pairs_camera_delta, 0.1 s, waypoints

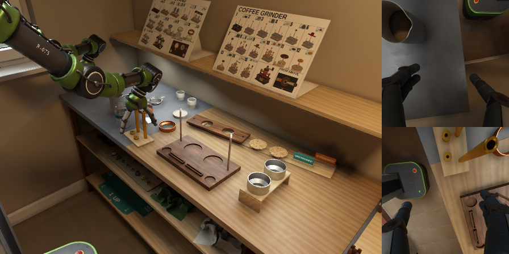R -226 -4 1282, -1 86 52, 86 -26 44, 126, tips 0 -75 146, 12 74 147, -12 74 147. L -551 -225 1625, 0 85 52, -90 23 -38, 96, tips 0 56 146, 12 -56 147, -12 -56 147. Base. Camera 1623, 0 -85 -52

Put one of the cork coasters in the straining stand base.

R: position x=+0 y=+0 z=+0 rotation rx=+0.1 ry=+0.0 rz=+0.0 | L: position x=+0 y=-1 z=-1 rotation rx=-0.1 ry=-0.4 rz=-0.1 grip=-3 thumb thumb_x=+0 thumb_y=-1 thumb_z=+0 index index_x=+0 index_y=+1 index_z=+0 middle middle_x=+0 middle_y=+1 middle_z=+0
